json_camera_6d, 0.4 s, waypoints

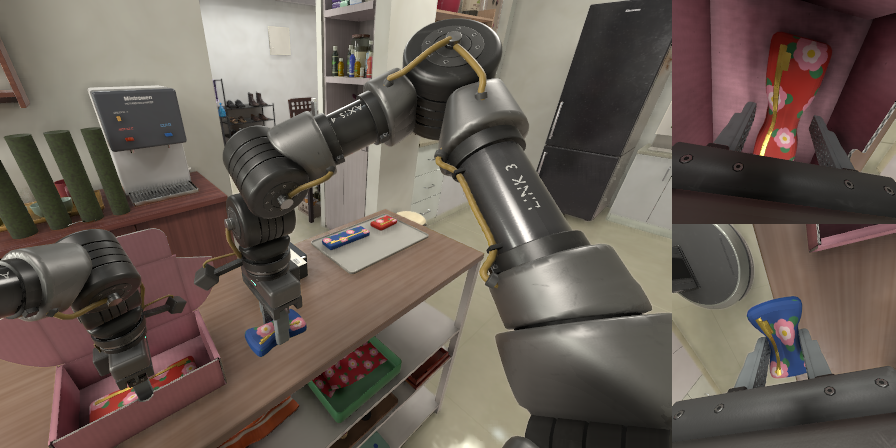R -101 173 499, 0 88 47, -61 -37 70, 35. L -338 289 535, 0 88 47, 59 38 -72, 64. Base. Head -38 28. Camera 1394, 0 -88 -47
{"right": {"position": [-0.101, 0.173, 0.499], "rotation": [-0.790, 0.287, -0.542, -0.613, -0.368, 0.699], "gripper": 0.035}, "left": {"position": [-0.338, 0.289, 0.535], "rotation": [0.810, -0.278, 0.517, 0.587, 0.380, -0.715], "gripper": 0.064}, "base": [0.000, 0.000, 0.000], "head": [-0.663, 0.488]}

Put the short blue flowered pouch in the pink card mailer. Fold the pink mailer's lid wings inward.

{"right": {"position": [-0.159, 0.180, 0.497], "rotation": [-0.795, 0.283, -0.537, -0.606, -0.370, 0.704], "gripper": 0.035}, "left": {"position": [-0.355, 0.221, 0.482], "rotation": [0.809, -0.318, 0.495, 0.587, 0.379, -0.716], "gripper": 0.058}, "base": [0.000, 0.000, 0.001], "head": [-0.662, 0.488]}
